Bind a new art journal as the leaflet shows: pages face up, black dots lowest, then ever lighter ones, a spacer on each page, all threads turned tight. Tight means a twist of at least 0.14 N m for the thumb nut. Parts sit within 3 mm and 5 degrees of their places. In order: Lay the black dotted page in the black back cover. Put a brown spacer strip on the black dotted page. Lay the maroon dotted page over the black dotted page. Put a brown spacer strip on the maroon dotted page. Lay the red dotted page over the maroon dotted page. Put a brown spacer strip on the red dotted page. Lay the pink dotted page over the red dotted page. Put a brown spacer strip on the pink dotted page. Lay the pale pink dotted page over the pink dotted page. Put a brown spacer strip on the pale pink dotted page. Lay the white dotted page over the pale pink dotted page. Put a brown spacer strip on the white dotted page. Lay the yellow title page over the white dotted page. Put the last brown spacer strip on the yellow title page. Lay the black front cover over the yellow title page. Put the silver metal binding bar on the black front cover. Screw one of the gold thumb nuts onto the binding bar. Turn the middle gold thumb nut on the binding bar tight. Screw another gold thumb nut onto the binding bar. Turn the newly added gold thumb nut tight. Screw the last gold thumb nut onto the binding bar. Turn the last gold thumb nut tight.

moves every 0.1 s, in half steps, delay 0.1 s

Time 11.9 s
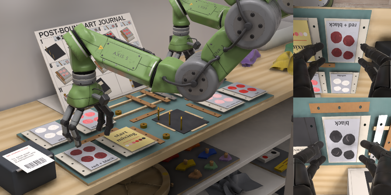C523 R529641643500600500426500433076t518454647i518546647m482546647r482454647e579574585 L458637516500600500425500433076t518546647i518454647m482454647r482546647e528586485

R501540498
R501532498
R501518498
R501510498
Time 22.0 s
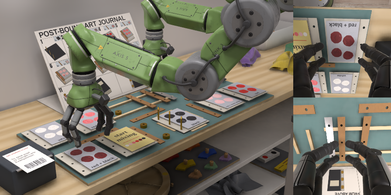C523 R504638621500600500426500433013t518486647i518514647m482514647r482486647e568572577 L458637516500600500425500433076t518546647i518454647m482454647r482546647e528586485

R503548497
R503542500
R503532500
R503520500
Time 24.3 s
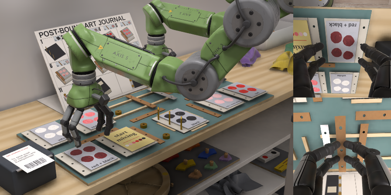C523 R506639613499600500426499433005t518490645i518510646m482511646r482487646e572576572 L458637516500600500425500433076t518546647i518454647m482454647r482546647e528586485

R535474382
R535488382
R535502382
R534514384
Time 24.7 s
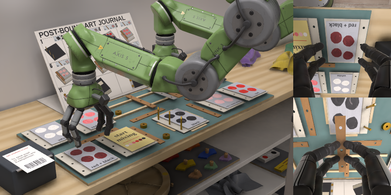C523 R513634590500600501426500433005t518490645i518510646m482511646r482487646e584581559 L458637515500600500425500433076t518546647i518454647m482454647r482546647e528586485

R532520388
R527518413
R518512445
R509506474
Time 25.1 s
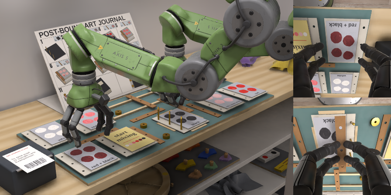C523 R519637568500600501426501433005t518490645i518510646m482511646r482487646e593585551 L458637516500600500425500433076t518546647i518454647m482454647r482546647e528586485

hold
hold
hold
R490500497
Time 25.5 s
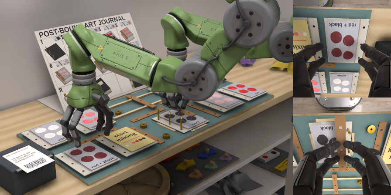C523 R520638565500600500426500433005t518490645i518510646m482511646r482487646e595586550 L458637516500600500425500433076t518546647i518454647m482454647r482546647e528586486

R480500496
R474500496
R479500497499502502500
R486502498
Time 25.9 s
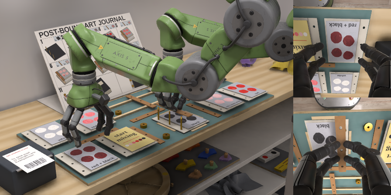C523 R516638564501600500426501433005t518490645i518510646m482511646r482487646e591585551 L458637516500600500425500433076t518546647i518454647m482454647r482546647e528586485

hold
R500502500
R503502500
R503506500
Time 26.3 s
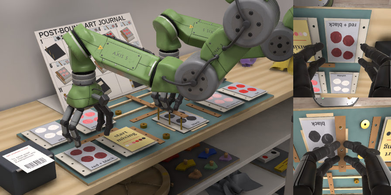C523 R514639564500600500425500434005t518490645i518510646m482511646r482487646e589585551 L458637516500600500425500433076t518546647i518454647m482454647r482546647e528586485

R503508500
R503512500
R503512500
R503510500
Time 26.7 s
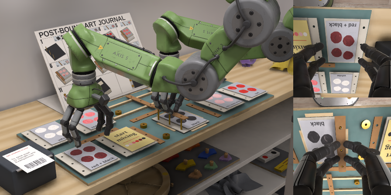C523 R514641564500600500425500434005t518490645i518510646m482511646r482487646e590586551 L458637516500600500425500433076t518546647i518454647m482454647r482546647e528586485

R502508501
hold
hold
hold
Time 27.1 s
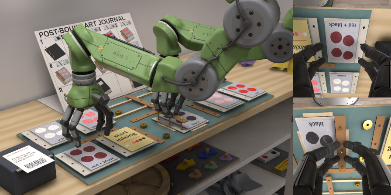C523 R514643564500600500425500434005t518490645i518510646m482511646r482487647e590586551 L458637516500600500425500433076t518546647i518454647m482454647r482546647e528586485

hold
hold
R504498498
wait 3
R501508498 L503514500
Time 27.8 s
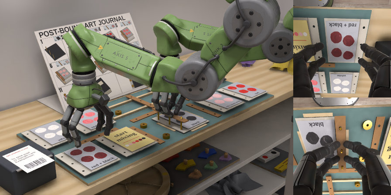C523 R514642564500600500425500434005t518490645i518510646m482511646r482487647e590586551 L458637516500600500425500433076t518546647i518454647m482454647r482546647e528586485

R500516500 L503530500
R502524501 L503542500
R502526501 L501544498
R503524500 L501540498500498503500
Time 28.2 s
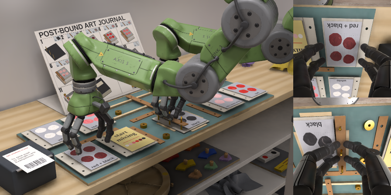C523 R514646564500600500425500434005t518490645i518510646m482511646r482487647e590587551 L458644516501600500425501433076t518546647i518454647m482454647r482546647e528587485

R503518500502500501500 L503532500
R503512500 L506520500
R503506500 L503510500
hold
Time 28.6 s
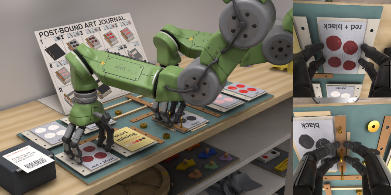C523 R514650564500600500425500434005t518490645i518510646m482511646r482487647e590588551 L458649516500600500426500433076t518546647i518454647m482454647r482546647e529589485

L503504500
hold
Lt500500499
Rm500490496 Lt500498500i500503500m500503500r500497500
Rt500503499i500493497m500493497r500509496 Lt500492500i500508500m500508500r500492500
Rt500498500i500500499m500500499r500502498 Lt500488500i500512500m500512500r500488500
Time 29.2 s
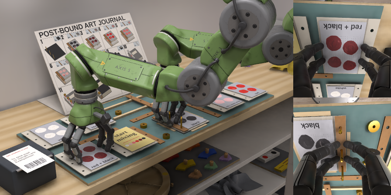C523 R514650564500600500425500434005t518490645i518510646m482511646r482487647e590588551 L458649516500600500426500433075t518545647i518454646m482454646r482546647e529589485

Rt500495501i500506501m500505501r500497500 Lt500488500i500512500m500512500r500488500
Rt500494501i500507501m500506501r500496500 Lt500496499r500491499
Lt500489498i500519497m500519497r500481497
R501498498i500503501 Lt500483497i500528495m500528495r500473495
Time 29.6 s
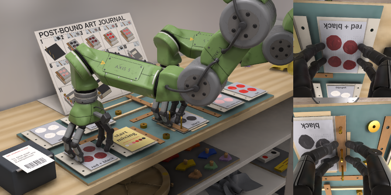C523 R514650564500600500425500434014t518485646i518515646m482515646r482485646e590588551 L458649516499600500426500433067t518540647i518457647m482457647r482543647e529589485

R501492498t500498501
R501484498
R500470500 L504498498
R500460500t500501500i500499500 L504488498
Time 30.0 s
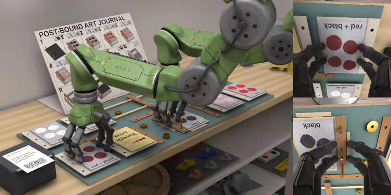C523 R514648564500600500425500434019t518483647i518517647m482516646r482483646e590588551 L458649516499600500426500433067t518540647i518457647m482457647r482543647e529589485

R503450500 L501474498
R504446501 L504460501
R515460510 L516460509
R532478525 L530464523
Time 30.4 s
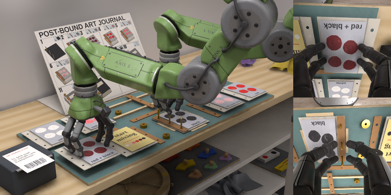C523 R514638565499600500425500434017t518484647i518516647m482516646r482483646e590586551 L458644516499600500426500433067t518540647i518457647m482457647r482543647e529588485

R558486549 L556470548
R579486573 L576472568
R592486584e533502502 L590474577e524496494
R594486583 L593478579
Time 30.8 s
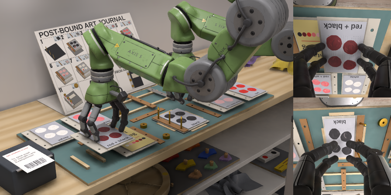C523 R527635576499600500425499434017t518484647i518516647m482516646r482483646e598586551 L470638526499600500426499433067t518540647i518457647m482457647r482543647e533586484

R594488583 L593482579
R593492582 L590484580
R592496584 L591488578
R592498584 L591494578
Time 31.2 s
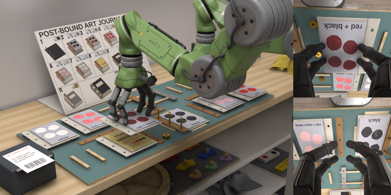C523 R546633593499600499425499434017t518484647i518516647m482516646r482483646e607586550 L489634543498600499426498433067t518540647i518457647m482457647r482543647e537585483

R593502585 L593500579
R594504583503498497500 L591502581
R593508585 L593506579
R593510585 L591508578
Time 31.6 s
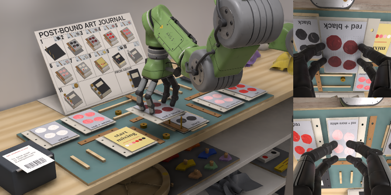C523 R565633610499600500426499433017t518484647i518516647m482516646r482483646e610585549 L507634559498600499426498433067t518540647i518457647m482457647r482543647e536583487

R593512585501500498500 L591512578
R590514580 L587514577e504502556
R569512561 L568510559
R546508539 L543508536
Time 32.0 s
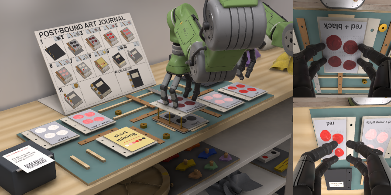C523 R583636627499600499426499433017t518484647i518516647m482516646r482483646e609585555 L525637575498600499426498433067t518540647i518457647m482457647r482543647e536582498

R523502517 L520502517503500497500
L506500502
hold
hold
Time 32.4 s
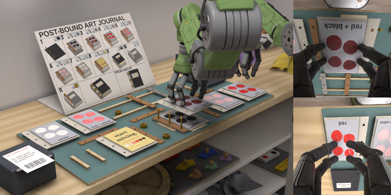C523 R587637631500600500426499433017t518484647i518516647m482516646r482483646e609585558 L529638578499600500426499433067t518540647i518457647m482457647r482543647e537582502

R498498499
hold
Rt500494500i500506500m500505500r500495500 L495500496
Rt500489500i500511500m500511500r500489500 L488500487
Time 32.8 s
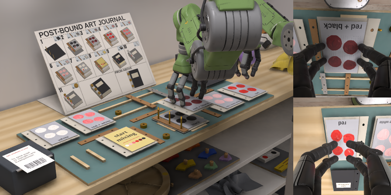C523 R587637631500600500426500433017t518484647i518516647m482517646r482483646e609585558 L529638578500600500426500433067t518540647i518457647m482457647r482543647e537582502

Rt500484500i500516500m500516500r500484500 L482500482
Rt500483500i500518500m500518500r500482500 L482500482
Rt500482500i500519500m500519500r500481500 L486500485
Rt500486500i500515500m500515500r500485500 L492502491
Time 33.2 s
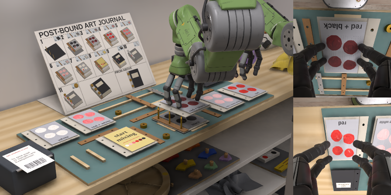C523 R587637631500600500426500433052t518466647i518533647m482533647r482466647e609585558 L526638575500600500426500433067t518540647i518457647m482457647r482543647e536583499

hold
L498502499
L498502499
L500506497
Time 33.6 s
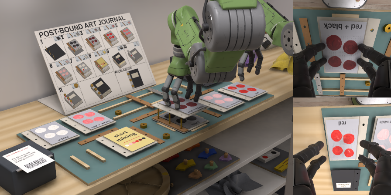C523 R587637631500600500426500433075t518455647i518545647m482545647r482455647e609585558 L525639575500600500426500433067t518540647i518457647m482457647r482543647e536583499

L501510498
L501512498
L500510497
L500510497
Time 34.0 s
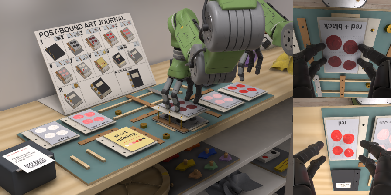C523 R587637631500600500426500433075t518455647i518545647m482545647r482454647e609585558 L525641575500600500426500433067t518540647i518457647m482457647r482543647e536583499

hold
hold
hold
hold
hold
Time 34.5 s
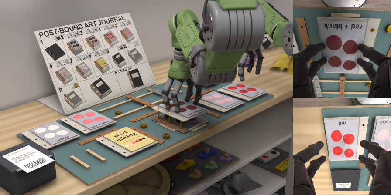C523 R587637631500600500426500433075t518454647i518545647m482545647r482454647e609585558 L525641575499600500426499433067t518540647i518457647m482457647r482543647e536584499

hold
R497498497
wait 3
L501502496
L501498496
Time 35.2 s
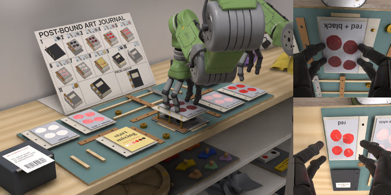C523 R586636631500600500426500433075t518454647i518545647m482545647r482454647e609585558 L525641575499600500426499433067t518540647i518457647m482457647r482543647e536584499

L500496497
hold
L501498496
L501500496501500498500
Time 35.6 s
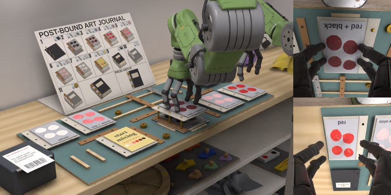C523 R586637631500600500426500433075t518454647i518545647m482545647r482454647e609585558 L525641575500600500426500433067t518540647i518457647m482457647r482543647e536583499

L500504497
L498506499
L501504498
L501502498
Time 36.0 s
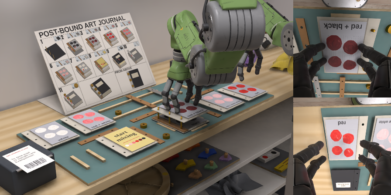C523 R586636631500600500426500433075t518454647i518545647m482545647r482454647e609585558 L525642575500600500426500433067t518540647i518457647m482457647r482543647e536584498

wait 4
L500500497
hold
L500498494
L501498496
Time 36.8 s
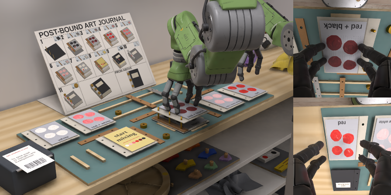C523 R586637631500600500426500433075t518454647i518545647m482545647r482454647e609585558 L525642574500600500426500433067t518540647i518457647m482457647r482543647e536584498

hold
hold
L501506498
L501516498
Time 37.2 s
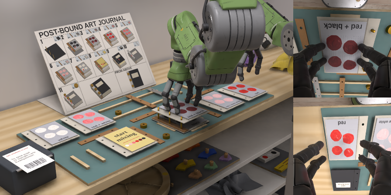C523 R586636631500600500426500433075t518454647i518545647m482545647r482454647e609585558 L525642574500600500426500433067t518540647i518457647m482457647r482543647e536584498

L498522499
L498524499
L500522497
L501516498
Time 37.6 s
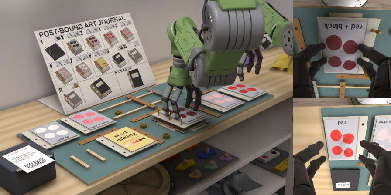C523 R586637631500600500426500433075t518454647i518545647m482545647r482454647e609585558 L525647574500600500426500433067t518540647i518457647m482457647r482543647e536585498

L500510497
hold
L501500498
L501500498
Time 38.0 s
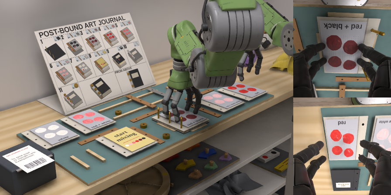C523 R586636631500600500426500433075t518454647i518545647m482545647r482454647e609585558 L525649574500600500426500433067t518540647i518457647m482457647r482543647e536586498

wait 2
Lt500485497i500525496m500525496r500475496
L500498497t500493499i500514499m500514499r500486499
L500496497t500503500i500501500m500501500r500499500
L500494497t500506500i500497500m500497500r500503500
L501490498t500506500i500496500m500496500r500504500
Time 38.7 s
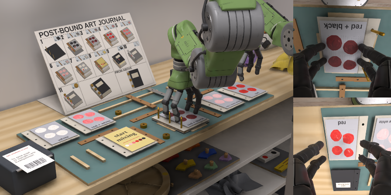C523 R586637631500600500426500433075t518454647i518545647m482545647r482454647e609585558 L525649574500600500426500433067t518541647i518458647m482457647r482543647e536586498

L501486498
L500478497r500502500
L500470497
L501458498
